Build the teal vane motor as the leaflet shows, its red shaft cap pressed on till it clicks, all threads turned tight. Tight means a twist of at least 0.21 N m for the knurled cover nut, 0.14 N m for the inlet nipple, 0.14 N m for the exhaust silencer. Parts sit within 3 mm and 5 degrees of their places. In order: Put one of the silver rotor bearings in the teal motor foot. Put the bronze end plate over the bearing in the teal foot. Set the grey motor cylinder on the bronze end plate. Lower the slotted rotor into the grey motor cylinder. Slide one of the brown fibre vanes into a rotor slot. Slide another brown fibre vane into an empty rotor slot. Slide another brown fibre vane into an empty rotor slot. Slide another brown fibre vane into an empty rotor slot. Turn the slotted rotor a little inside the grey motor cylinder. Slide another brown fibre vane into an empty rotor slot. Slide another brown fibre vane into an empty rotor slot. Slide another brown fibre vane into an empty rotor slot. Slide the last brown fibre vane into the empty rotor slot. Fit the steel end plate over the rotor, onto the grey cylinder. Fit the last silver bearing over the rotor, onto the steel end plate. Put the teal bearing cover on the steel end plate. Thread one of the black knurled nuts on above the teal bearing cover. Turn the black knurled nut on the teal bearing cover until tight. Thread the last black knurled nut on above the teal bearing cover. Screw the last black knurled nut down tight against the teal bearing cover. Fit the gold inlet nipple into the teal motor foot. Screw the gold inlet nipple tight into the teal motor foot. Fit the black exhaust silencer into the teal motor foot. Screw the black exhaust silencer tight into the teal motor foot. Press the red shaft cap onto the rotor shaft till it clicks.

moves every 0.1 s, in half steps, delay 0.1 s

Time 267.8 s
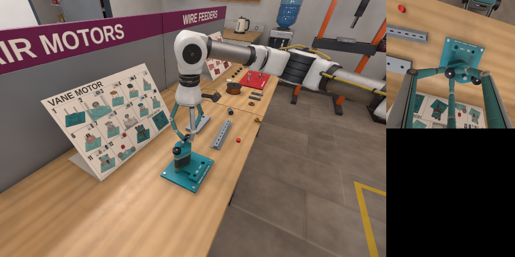C538 R502601371500600500432500427021t500481698i512510698m488511698e587542392

R502496501500520500500t501521493i475490489m515470488
R502498501500516500500
Rt501520493i475491490m514470489
hold
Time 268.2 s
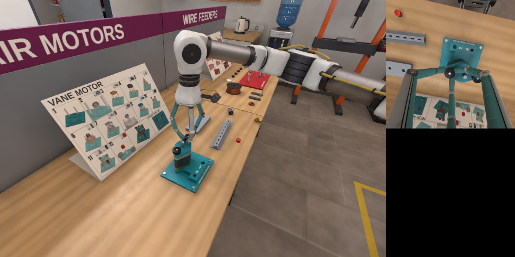C538 R502601371500600500426500433021t500481699i513509698m489511698e587543392

hold
hold
Rt500511497i487496496m510489496
Rt500501500i499500500m500500501
Rt500499500i501501500m499500500
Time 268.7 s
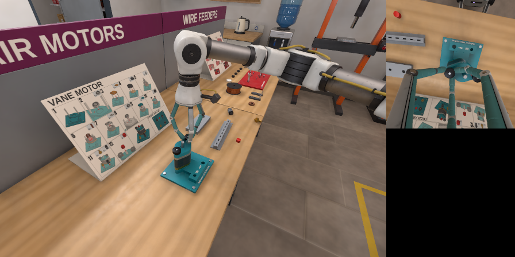C538 R502601371500600500425500434022t500481699i514509698m489512698e587543392

Rt500498500m497499500
Rt500497500i500501499m497499499
Rt500497500i501501500m497499500
Rt500499500m498499500
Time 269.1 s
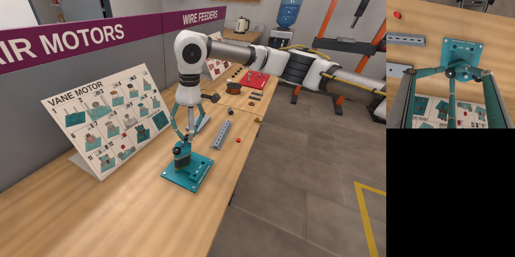C538 R502601372500600500424500435028t500478699i516510698m486513699e587543392

Rt500501500i500501500m499500500
R501484496
R501462496
R517450511502492501500t500498500i503501500m495502500
R547454533504476500500t500497500i505501500m494501500
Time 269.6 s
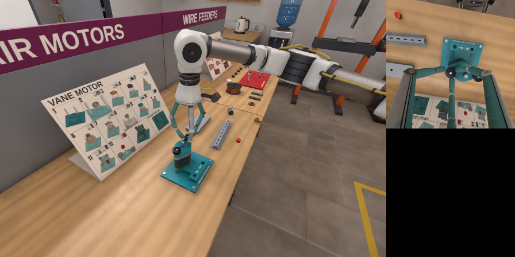C538 R502599372500600500424500435029t500478699i517511698m485513699e587542392

R582472561507456498500t500497501i505501501m494500501
R609486584510438497500t500498501i503501501
R626496597510422495500
R632500602514408492500m499500500e634496547
